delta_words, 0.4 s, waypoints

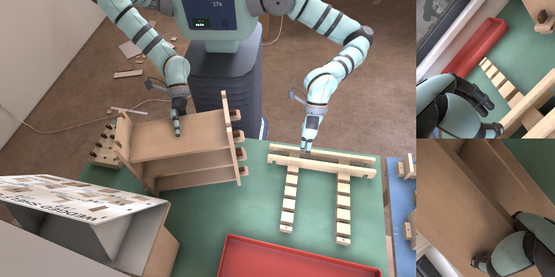R -181 621 464, 7 0 -100, 0 100 0, 6, tips 13 31 104, 17 50 105, 2 50 105. L 197 777 499, 0 100 1, 27 -1 96, 20, tips 13 -23 105, 18 -56 105, 4 -55 105. Base. Camera 1692, -12 81 58, 99 15 0

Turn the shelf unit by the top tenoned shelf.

R left 17 down 2 near 18 cw 12 close 6t503526486i499477489m502485493 L right 0 tipaway 0 close 1t500500499i500500500m500499499 B500500500
